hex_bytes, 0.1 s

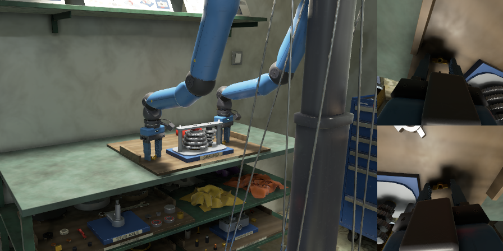R 167 453 1675, 0 100 0, 64 0 77, 50. L -142 453 1435, 0 100 0, 64 0 77, 50. Base. Camera 483, 0 22 98, 100 -1 0

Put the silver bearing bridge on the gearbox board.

8007F673C80080080078980480179E800800800789800800800
